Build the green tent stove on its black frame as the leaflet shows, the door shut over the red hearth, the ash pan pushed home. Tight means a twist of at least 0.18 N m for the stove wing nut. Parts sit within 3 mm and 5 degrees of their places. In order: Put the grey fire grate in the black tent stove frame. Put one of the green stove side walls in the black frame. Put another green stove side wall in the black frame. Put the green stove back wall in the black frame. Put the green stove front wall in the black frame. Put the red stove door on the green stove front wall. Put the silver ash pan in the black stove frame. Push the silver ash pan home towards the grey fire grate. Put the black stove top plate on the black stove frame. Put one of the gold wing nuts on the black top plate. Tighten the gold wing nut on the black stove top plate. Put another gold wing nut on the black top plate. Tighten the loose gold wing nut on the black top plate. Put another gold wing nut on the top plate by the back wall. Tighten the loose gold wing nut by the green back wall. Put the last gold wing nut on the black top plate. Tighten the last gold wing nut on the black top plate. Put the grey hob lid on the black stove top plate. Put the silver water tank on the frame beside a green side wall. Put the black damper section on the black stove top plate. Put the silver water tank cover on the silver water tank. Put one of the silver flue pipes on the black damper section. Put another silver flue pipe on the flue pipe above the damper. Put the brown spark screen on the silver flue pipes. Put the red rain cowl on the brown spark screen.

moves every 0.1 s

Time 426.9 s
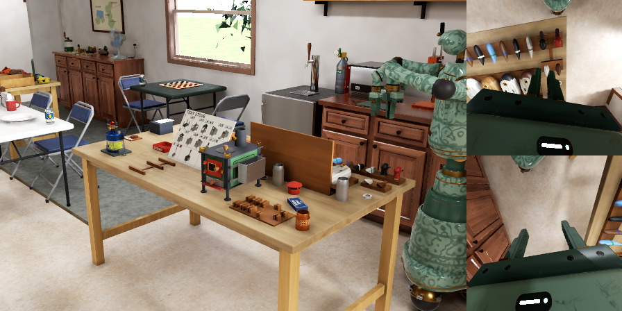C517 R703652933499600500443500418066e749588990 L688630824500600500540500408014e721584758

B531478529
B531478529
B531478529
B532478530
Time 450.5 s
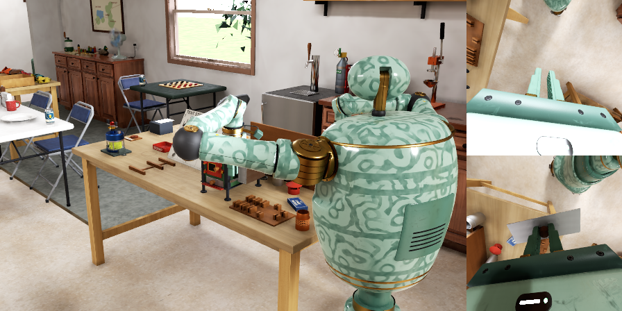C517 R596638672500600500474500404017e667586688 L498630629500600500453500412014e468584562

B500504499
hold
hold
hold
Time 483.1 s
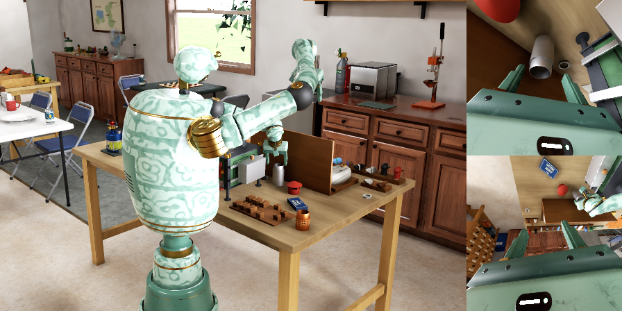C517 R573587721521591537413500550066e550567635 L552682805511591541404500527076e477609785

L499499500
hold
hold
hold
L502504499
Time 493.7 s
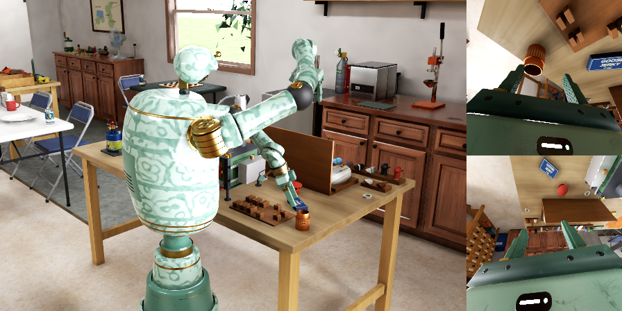C517 R573587721521591537413500550066e550567635 L561686694541591492521500598077e499612758

L512516482500509499500
L506508491500505499500
hold
hold
hold
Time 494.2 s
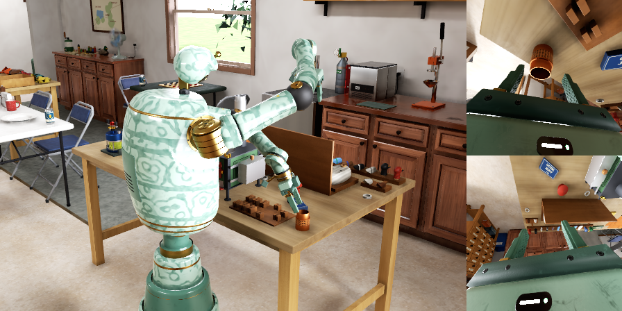C517 R573587721521591537413500550066e550567635 L563689691541591489527500596077e501615753

hold
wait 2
L501504498
L503510495
L506518493499500500500
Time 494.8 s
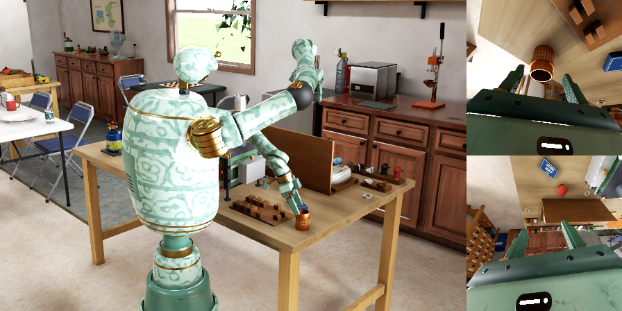C517 R573587721521591537413500550066e550567635 L564692690541591489527500596077e501617752

L508522494
L509523496
L509521497
L507517498
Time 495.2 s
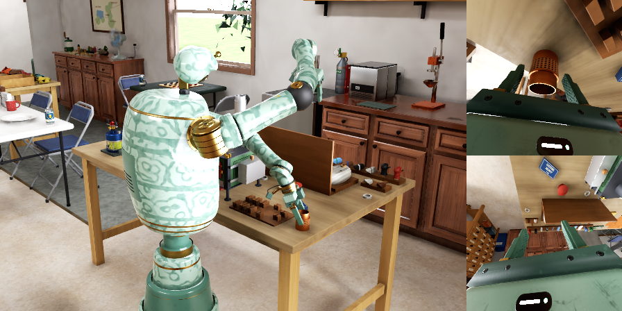C517 R573587721521591537413500550066e550567635 L568702688540591488527501596077e501623746

L504511499
L502505499
hold
hold
hold
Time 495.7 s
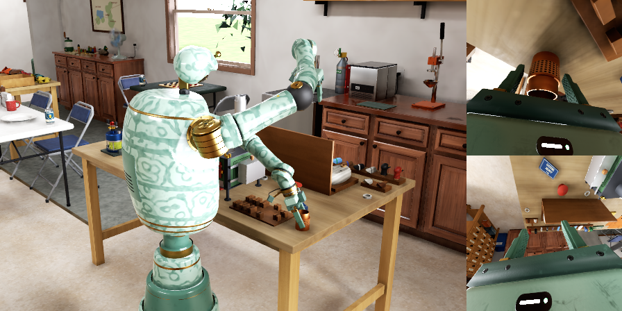C517 R573587721521591537413500550066e550567635 L569704688541591488527501596077e501625743

L499500501500500500460
L499500500500500500460
L500499500500500500460
L500499500500500500490
L500499500500500500490
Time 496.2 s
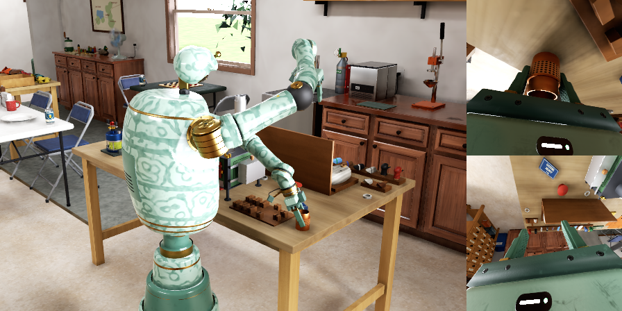C517 R573587721521591537413500550066e550567635 L569704688541591488527501596055e501625743

L499499500500500500490
L499495499
L500487500
L499478503500499500500
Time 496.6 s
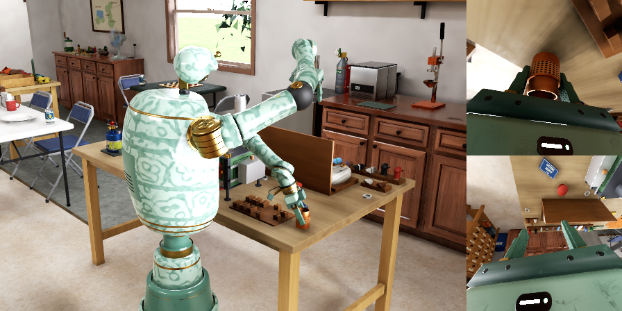C517 R573587721521591537413500550066e550567635 L569700688541591488527501596055e501624744

L496469508500497500500
L491464517500493500500
L486460529500488500500e494475532
L483457538500484501500e489472537
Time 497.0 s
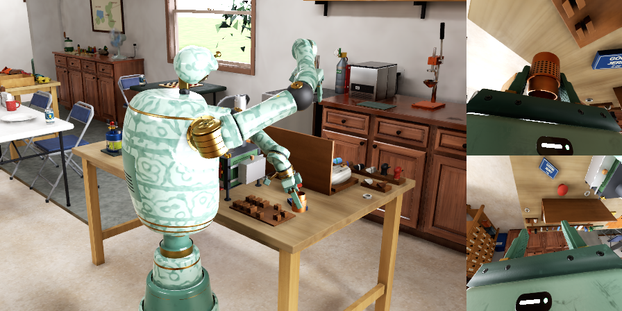C517 R573587721521591537413500550066e550567635 L565685697542590493514501599055e500614754

L481455542500483501500e487470537
L481455542500483500500
L481455542500483500500
L480454542501483501500
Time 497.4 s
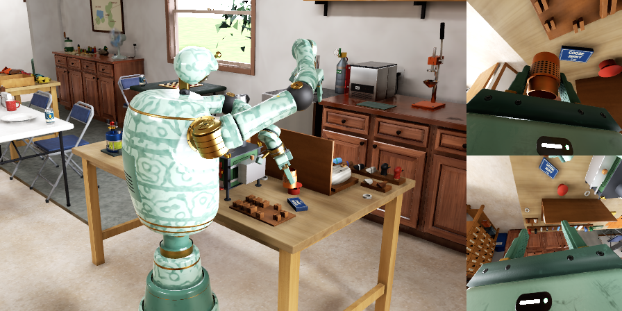C517 R573587721521591537413500550066e550567635 L557666715543590504490501599055e494601770

L479454542501483501500
L480454542500483501500
L481455542500483500500
L480454543500482500500
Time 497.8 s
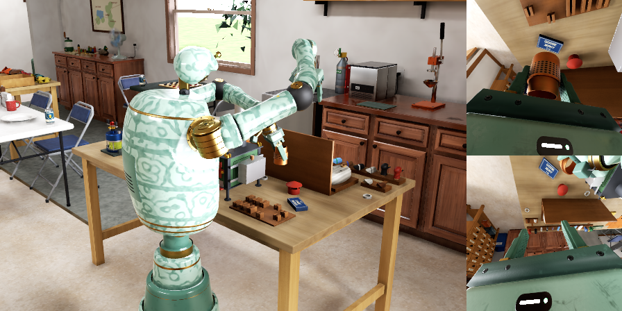C517 R573587721521591537413500550066e550567635 L549647733540590514466501594055e483588781

L479454543500482501500
L479454543500482501500
L480455542501482500500e470479514
L480455542501483500500
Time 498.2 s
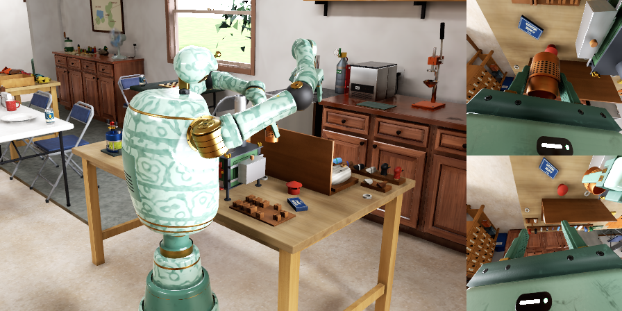C517 R573587721521591537413500550066e550567635 L540628751536590524444501583055e470577788

L479454542500483501500
L479454542500482501500
L479455542501482500500
L479455542501483500500
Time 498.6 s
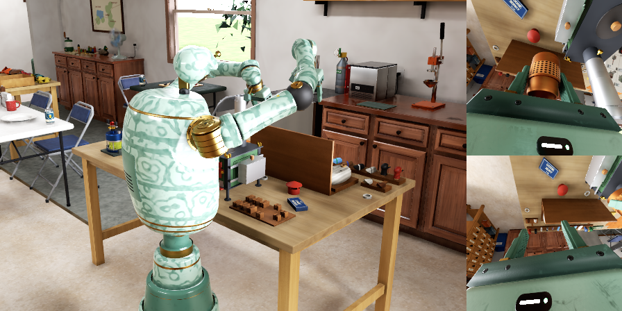C517 R573587721521591537413500550066e550567635 L532609769529590532425501566055e457568792

L479454542500483500500
L478454543500482501500
L478455544501482501500
L476462547501483500500
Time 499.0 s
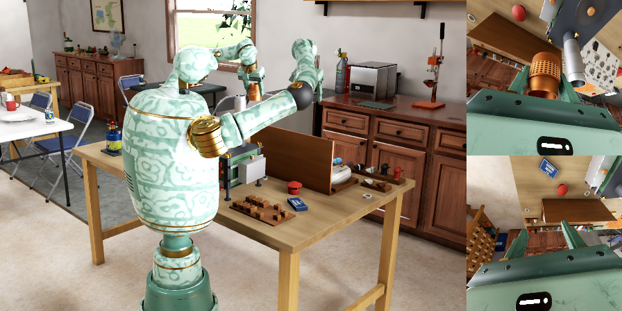C517 R573587721521591537413500550066e550567635 L523591787519591537411500546055e447560791

L474471552501483500500
L473485552501483500500
L474499549501484500500
L479506541500487501500
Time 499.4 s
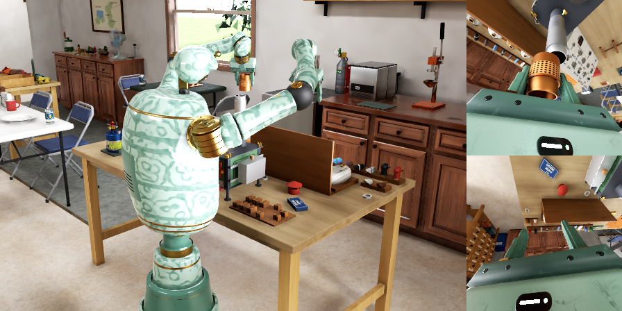C517 R573587721521591537413500550066e550567635 L513587807511591541403501524055e438559792

L485507529500491501500
L491505516501495500500
L496502506501498500500
hold
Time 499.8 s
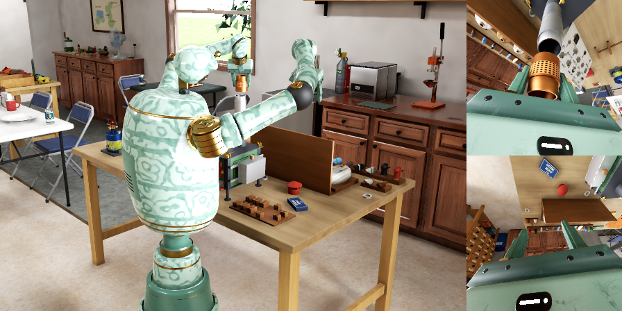C517 R573587721521591537413500550066e550567635 L510588814508591542402500518055e436561793

hold
hold
hold
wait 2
L498501495
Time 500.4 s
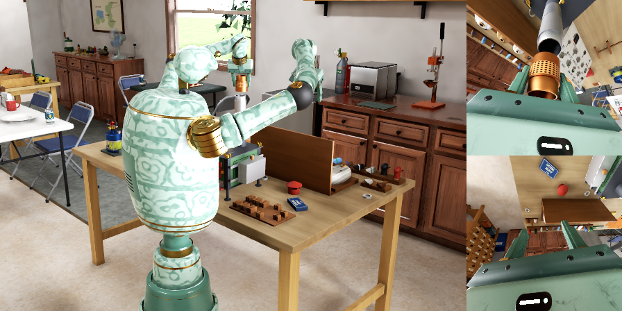C517 R573587721521591537413500550066e550567635 L510589813508591542402500518055e436561793

L497504490500500499500
L497505488
L497506489
L498507493
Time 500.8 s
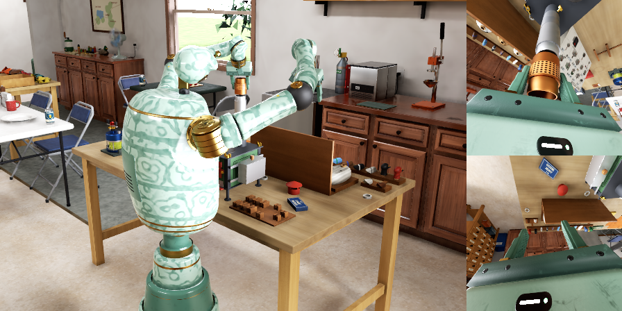C517 R573587721521591537413500550066e550567635 L508591809508590542402501518055e434562794

L499508497
L499510499
L499511499
L500512499
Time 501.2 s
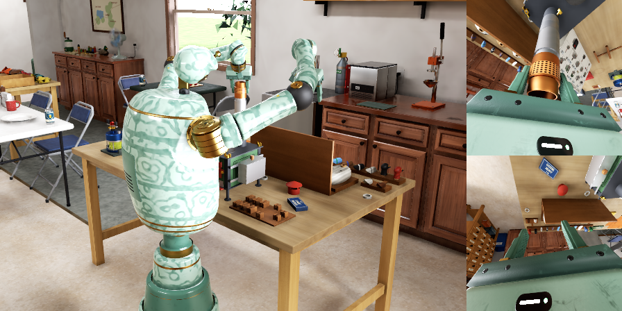C517 R573587721521591537413500550066e550567635 L508596809508590542402501518055e434565795

L500511499
L500507499
hold
hold
hold
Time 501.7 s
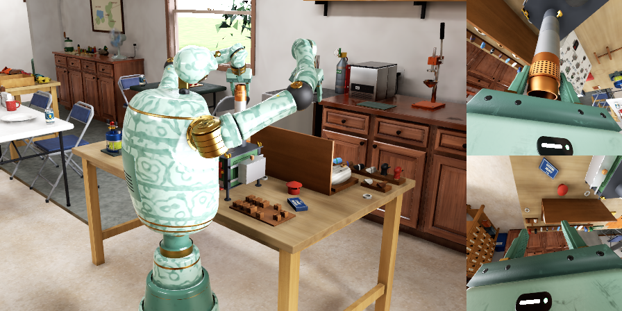C517 R573587721521591537413500550066e550567635 L509598809508590542402500518055e434566796

hold
hold
L499500500500500499539
hold
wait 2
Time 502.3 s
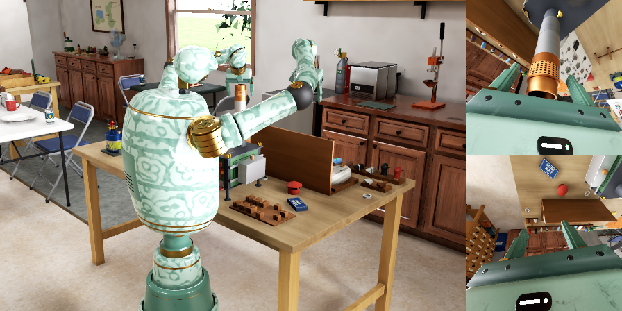C517 R573587721521591537413500550066e550567635 L508598809509590542402501518094e433567796

L500495498
L499488494
L498479490
L497471487
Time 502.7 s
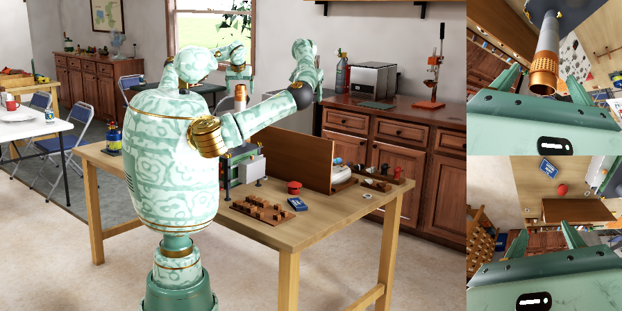C517 R573587721521591537413500550066e550567635 L508594807509590542402501518094e434564795

L498472484
L500480481500501500500
L505495475500503501500
L512511467500505501500
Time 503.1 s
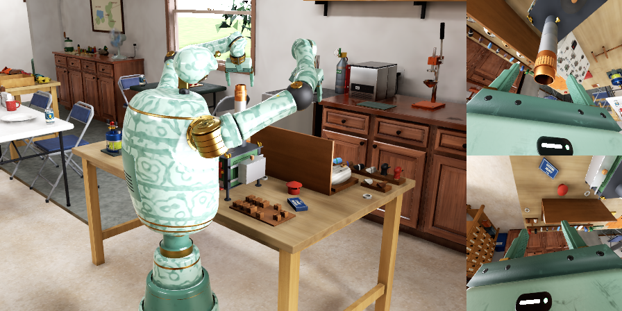C517 R573587721521591537413500550066e550567635 L508586798510590542402501520094e435558792

L519528466500507500500e519512504
L526542471500509500500
L530551480499509500500
L532555488499509500500
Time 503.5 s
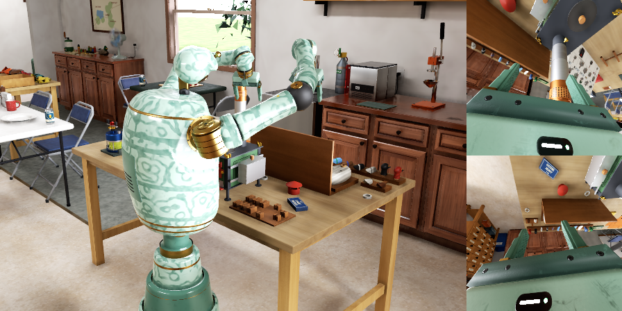C517 R573587721521591537413500550066e550567635 L519602786513590541405500531094e445564793

L531557492499509499500
L531557494500510499500
L531557495500510499500
L532558495500510500500
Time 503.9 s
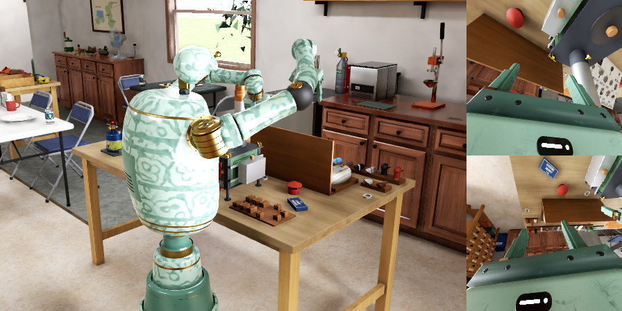C517 R573587721521591537413500550066e550567635 L532626783519590538410500544094e456575795

L532558496500509500500
L532558495500509499500
L532558495500510499500
L532558495500510499500
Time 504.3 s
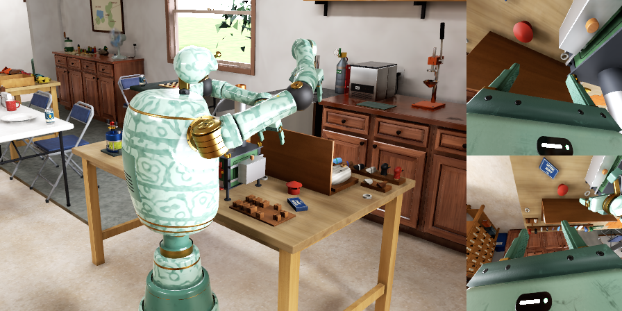C517 R573587721521591537413500550066e550567635 L546650781523591535417500555094e468588792

L532557496500510499500
L532557496500510499500
L530554496500509500500
L527550497501508500500
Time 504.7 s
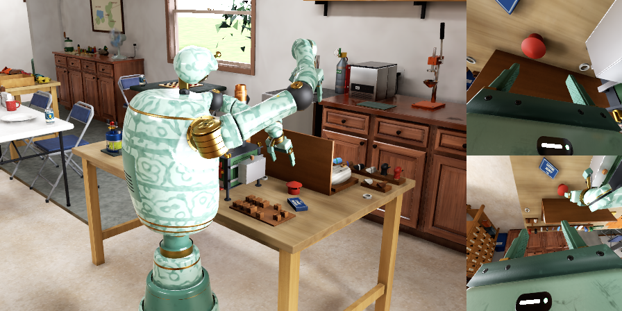C517 R573587721521591537413500550066e550567635 L559674779527591531425500566094e479602785

L523541497501507499500
L516528498500505499500
L509516500500503499500
L503507501
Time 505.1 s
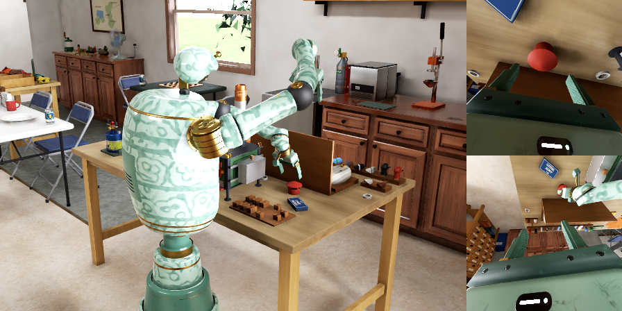C517 R573587721521591537413500550066e550567635 L566687778529591529430500571094e484611779

hold
hold
L500499500
L500499500
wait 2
L501504500
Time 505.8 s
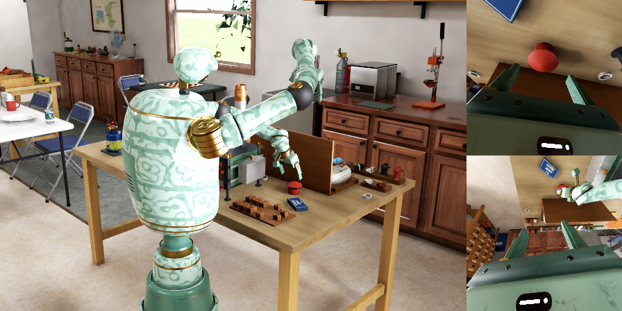C517 R573587721521591537413500550066e550567635 L567688778530591530430500571094e484611778

L504511501500501500500
L506518503
L507523505
L508523506
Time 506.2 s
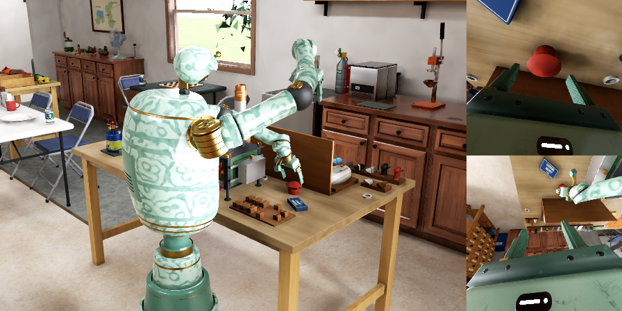C517 R573587721521591537413500550066e550567635 L569695779530591529430500572094e487616774

L507521506
L506516506
L504511504
L502505502
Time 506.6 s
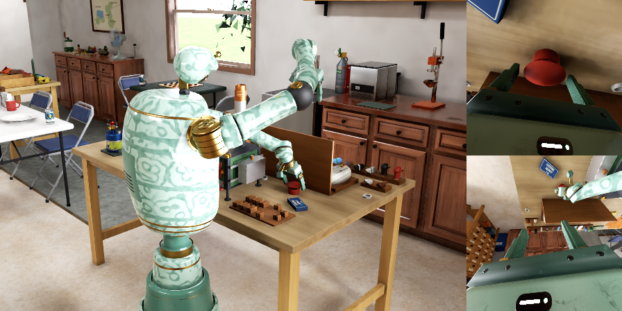C517 R573587721521591537413500550066e550567635 L572703781530591529430500572094e489622769

hold
hold
hold
L499500500500500500460
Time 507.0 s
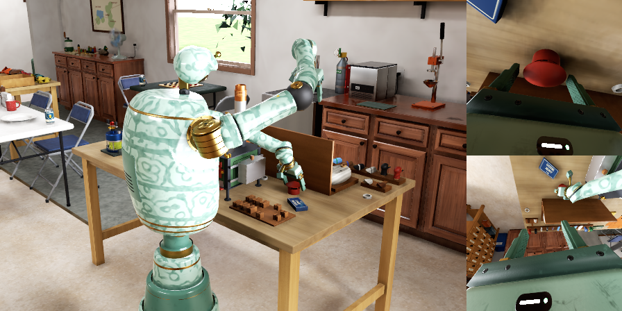C517 R573587721521591537413500550066e550567635 L572703782530591529430500572094e489622768

L499500500500500500460
L499500499500500500460
L500499499501500500490
L500499500500500500490
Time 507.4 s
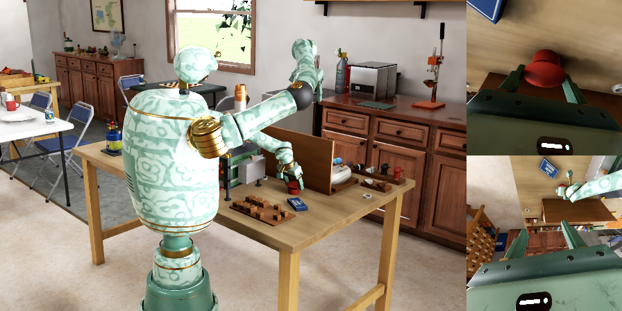C517 R573587721521591537413500550066e550567635 L572703781530591530430500572075e489622768

L500499500500500500490
L499495500
L499487499
L499477501
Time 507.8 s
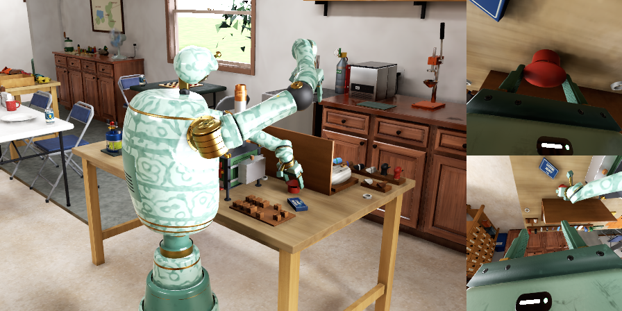C517 R573587721521591537413500550066e550567635 L572700781530591529430500572075e489621769

L497467503500498500500e492483516
L492459506500497500500
L487450511500495500500
L483445515500493500500
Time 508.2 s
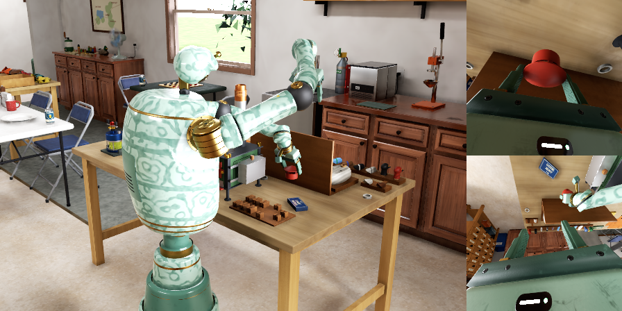C517 R573587721521591537413500550066e550567635 L568682785529590531427500568075e485611778

L481442516499492500500
L481440517499492500500
L482441516500492501500
L482440517500492501500
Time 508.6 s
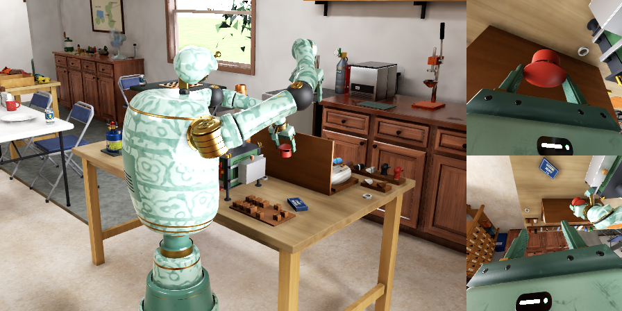C517 R573587721521591537413500550066e550567635 L561657792525591534420500559075e477596787

L482441516500493500500
L481440516500492500500
L481440516500492500500
L482440517500492500500
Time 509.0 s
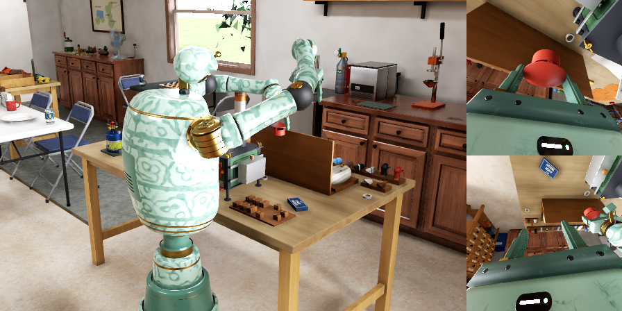C517 R573587721521591537413500550066e550567635 L553632799522590536414501550075e469582790

L482439517500492501500
L481440516500492501500
L481440516500492500500
L481440517501492500500
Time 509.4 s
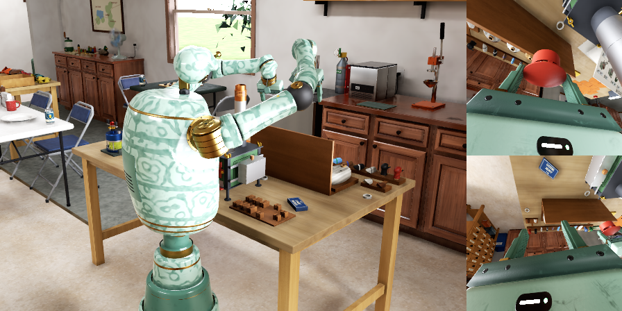C517 R573587721521591537413500550066e550567635 L545608806518591538409501540075e464570789

L482440517501493500500
L480439517500492500500
L477441516500492500500
L468448514501492501500
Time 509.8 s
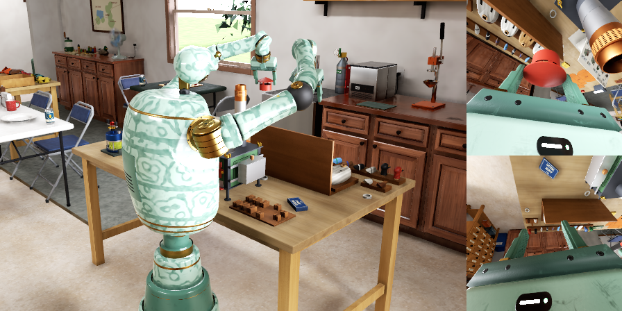C517 R573587721521591537413500550066e550567635 L536583813513591540405501530075e461558785

L458458510501492501500
L451473507500493500500e464491507
L448488503500494500500
L455498501500495500500
